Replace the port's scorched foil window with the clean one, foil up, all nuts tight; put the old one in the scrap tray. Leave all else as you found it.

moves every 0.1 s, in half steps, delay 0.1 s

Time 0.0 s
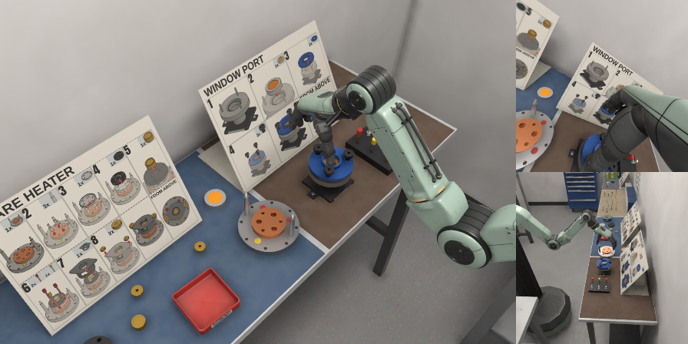C549 R535699450500600500447500585115t519487648i527625649m505626650r484626645e606695382

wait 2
Ri501500500m501500500r500488501
Ri502500500m502500500r500451492
Ri503500500m502500500r502430465
Rm502500500r503441438
Rr504473445
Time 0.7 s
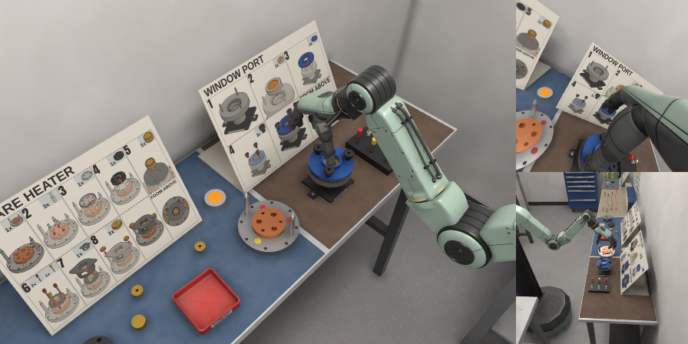C549 R535699450500600500448500585115t519487648i529625649m507626650r483576635e606695382

hold
Rr500500491
Ri500499500
R503500507500508500500t500504501i500494501m500496500
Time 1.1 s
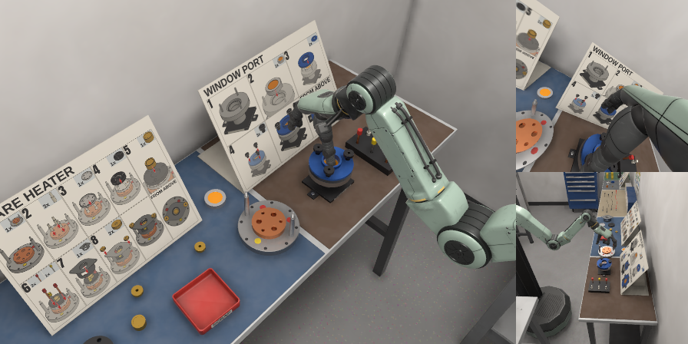C549 R535699450500600500448500585115t519487647i530625649m508626650r487549581e606695382

R507500521500520500500t500507501i500491501m500493500
R511500535500528500500t500510501i500489500m500490500
R516500546500530500500t500510500i500489500m500489500
R518500551500532500500t500510500i500490500m500489500
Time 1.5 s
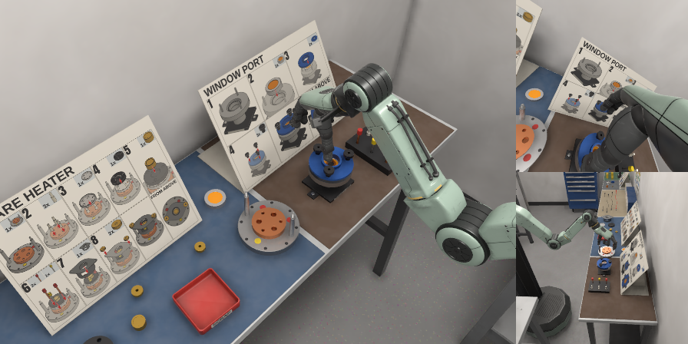C549 R537699454500600500459500591103t520494649i530615650m508619650r487549580e605694383

R516498552502532499500t500510500i500490500m500489500
R515504548502530499500t500511500i500490500m500490500
R513510545502530499500t500511500i500489500m500489500
R511526530502530499500t500511500i500489500m500489500
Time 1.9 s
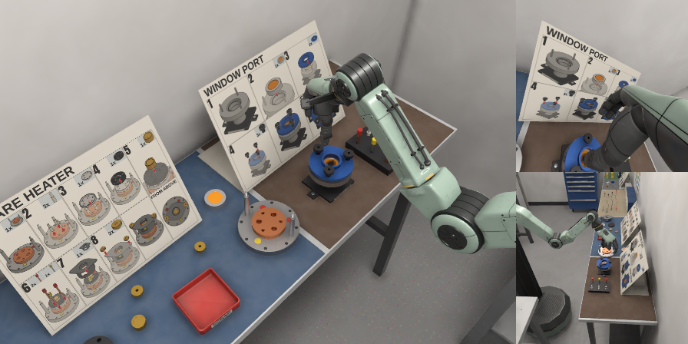C549 R540699465500600500482500598077t520507649i530602650m508605650r487549580e603690387

R506542513500530500500t500510500i500489500m500489500
R501544502500526500500t500510500i500495500m500494500
R500534500502518499500t500507500i500497500m500495500
R500520500502512499500t500502500m500496500
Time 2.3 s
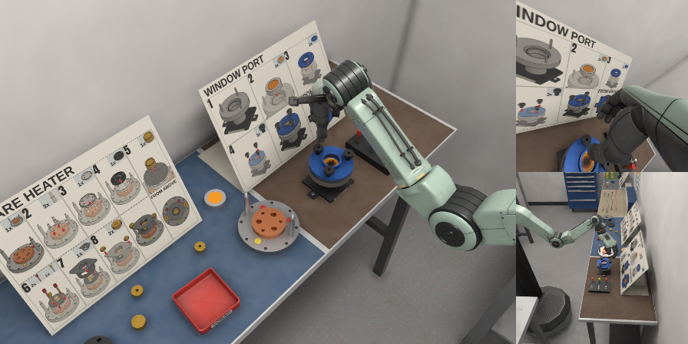C549 R542706469500600499502501600053t520519649i530589650m508593650r487549580e601689388

R500510500t500499500m500499500
Rt500510498i500494499m500495499r500500498
R499502498500500500500t500501500i501499500m500499500r500499500
R499500498t500506499i500497499m500496499r500500499
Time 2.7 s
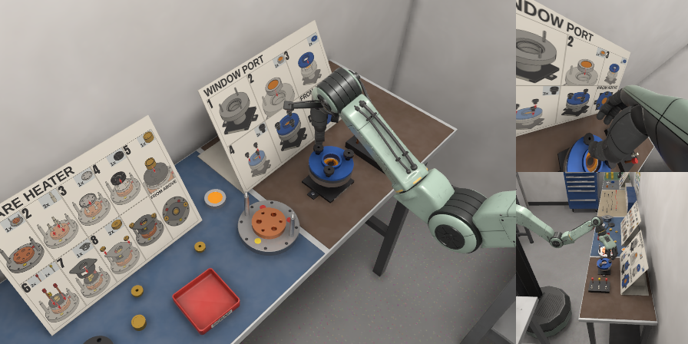C549 R542710470500600500509500600044t520524648i530587650m508588650r487549579e601689387

Rt500497501i500503501m500501501r500500501
Ri500502500m500501500
hold
hold
R501506502500510500500t500499500
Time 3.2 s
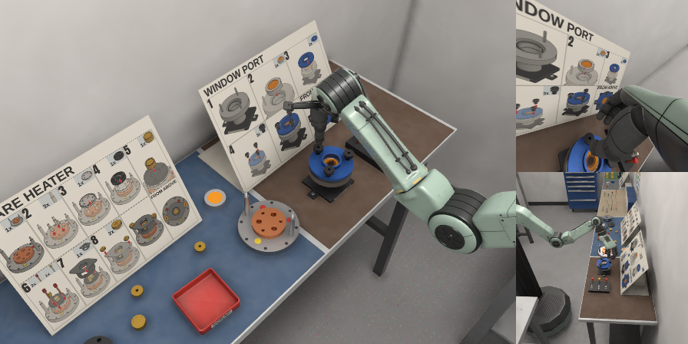C549 R542710469500600500509500600043t520525649i531587650m508587650r487548580e601689387

R501516502500524500500
R501522502500532500500
R501526502500534500500
R501526502500534500500
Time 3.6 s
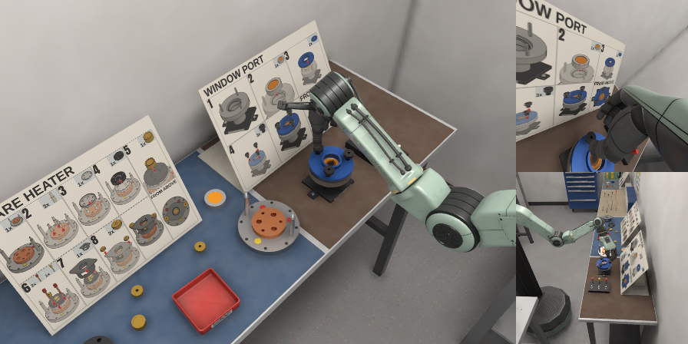C549 R542712470500600500521500598043t519525649i531587650m508588649r487548580e599688387

R503526501502534499500
R501524502502532499500
R500526500500526500500
R501522502500516500500
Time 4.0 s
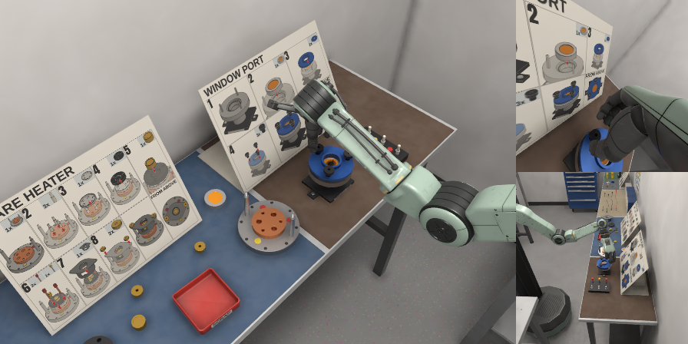C549 R542719470500600500548500588044t519525649i531587650m508588649r487548580e595684388

R501520502
R500512500
R501506497
hold
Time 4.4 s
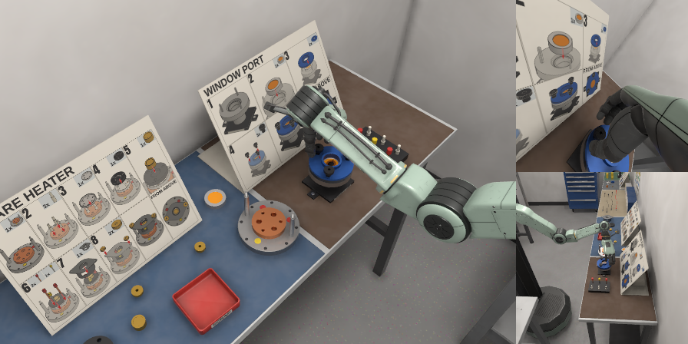C549 R542723470500600500554500584044t519525649i531587650m508588649r487548580e594683388

R500500500
hold
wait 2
R500504500
R500510500
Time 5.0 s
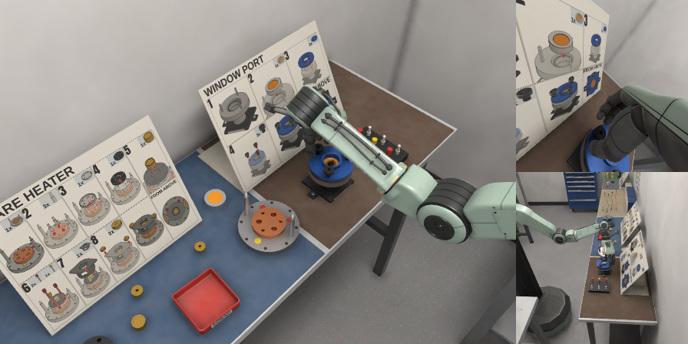C549 R542723470500600500554500584044t519525649i531587650m508588649r487548580e594683388

R500512500
R500510500
R500510500
R500512500
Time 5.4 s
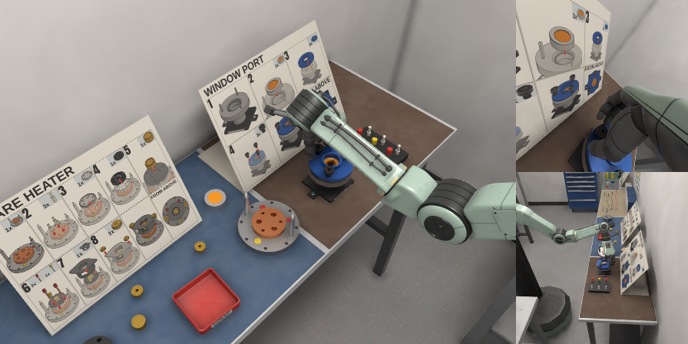C549 R542725470500600500554500584044t519525649i531587650m508588649r487548580e595684388

R502514499
R500500500
hold
hold
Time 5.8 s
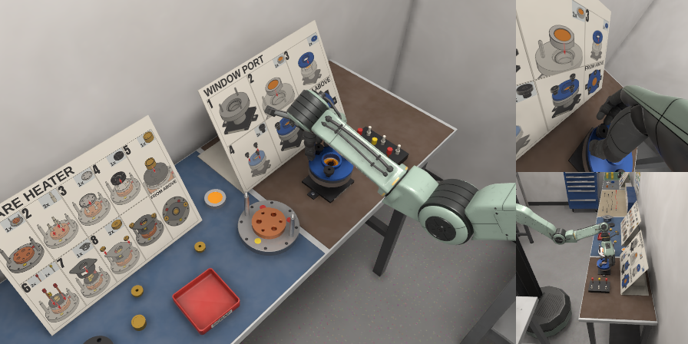C549 R542726470500600500554500584043t520525649i531587650m508587649r487548580e595684388

hold
hold
hold
R500498500500508500500t500502500i500499500m500499500
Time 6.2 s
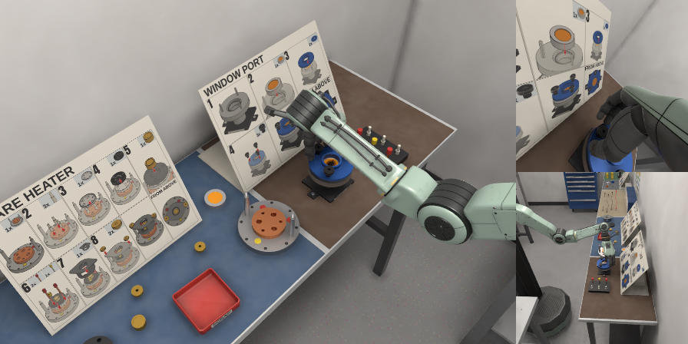C549 R542726470500600500554500584044t520525649i531587650m508587649r487548580e595684388

R502494499500514500500t500501500i500501500m500501500
R500494500500520500500t501513498i499495499m500495499r500500499
R500494500500526500500t502529492i499486497m500487496r500500497
R500494500500528500500t500501500i500498500m500498500r500500501
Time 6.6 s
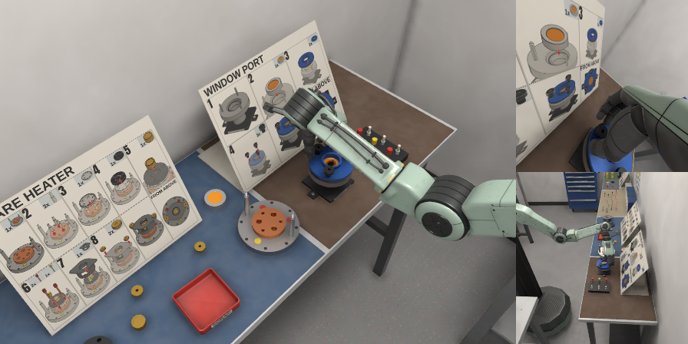C549 R543725470500600500560500580042t520526649i531587650m508587649r487548580e593681389

R501494502500528500500t500502500i500501501m500500501r500500501
R503492503500528500500t499490502i501506502m500505503
R501494502500528500500t499493501
R500494500499526498500
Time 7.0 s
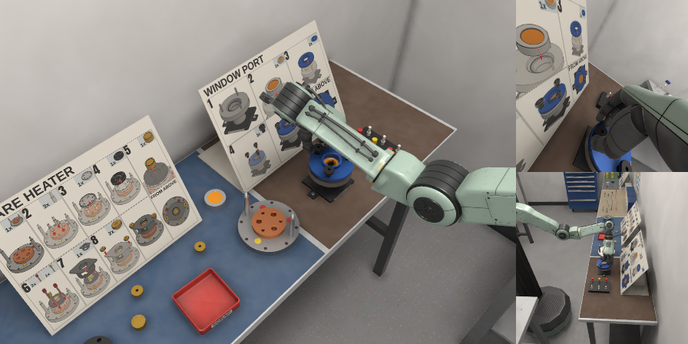C549 R542724470500600500577500563030t520533648i530583650m508583649r487548580e588674393

R499494498499522498500t500498500
R500498500500514500500
R501500502500508500500t500501500
hold
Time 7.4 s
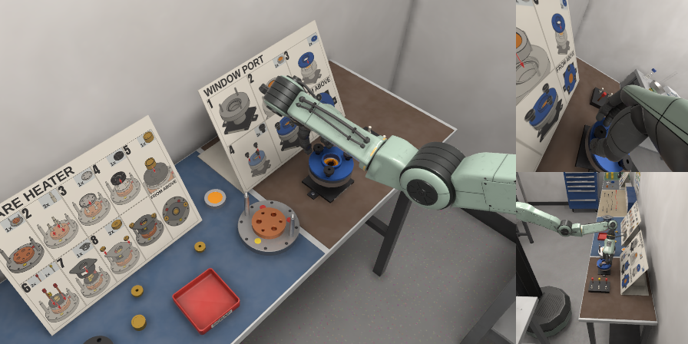C549 R542723470500600500587500550037t519528648i531584650m508584650r487548580e584667396

R500498500
hold
hold
hold
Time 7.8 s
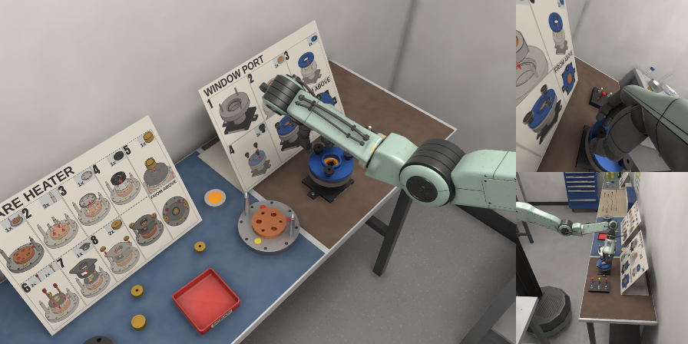C549 R542723470500600500587500548036t519529648i531584650m508584650r487548580e584666397

hold
R501502497498502501500m500499500
R501504493500506500500t501509498i499496499m500495498r500500499
Rt500501500i500499500m500498500r500500501
Rt500503500i500496500m500496500
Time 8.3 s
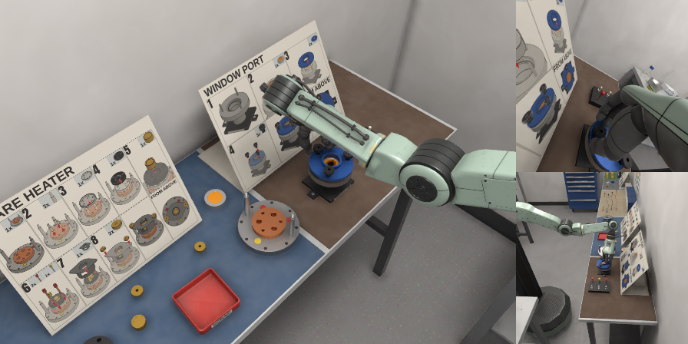C549 R543724469500600500588500547033t520530648i531583650m508582650r487548579e584665397

Ri500497501m500497501r500500501
Rt500502501i500496500m500495500
Rt500503501i500495500m500495500
Rt500504500i500494500m500495500
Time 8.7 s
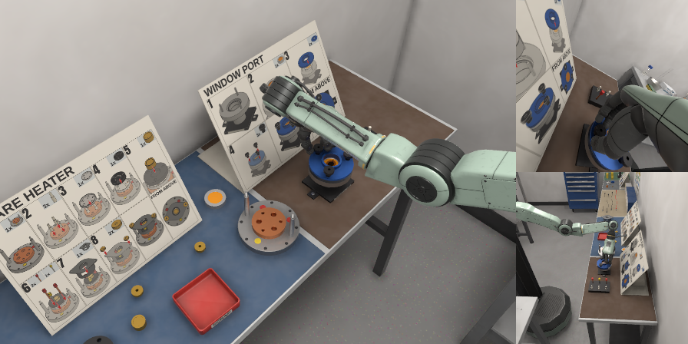C549 R543724469500600500589499546026t520533648i530579650m508577650r487548580e584665397

Rt500505500i500495500m500495500
Rt500501500i500494500m500500499
Ri500494500
Rt501512496i499495498m500493497r500500499
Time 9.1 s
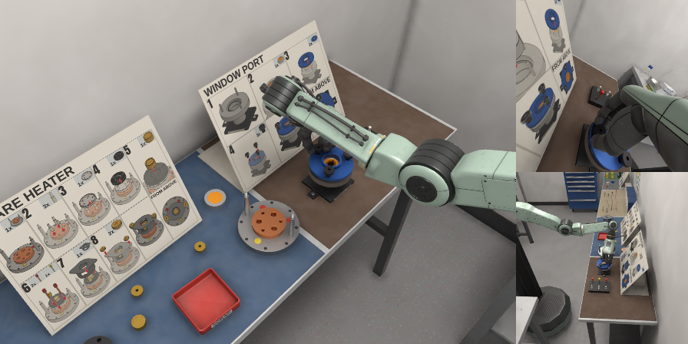C549 R543724469500600500589499546019t520535649i531573650m508574650r487548580e584665397

Rt503529490i498488495m499485495r500500496
R499502498498496501500t504535486i497485493m499482493
R500500500498478501500r500500496
R500500500500460500500t504537484i497483493m499481491r500500497
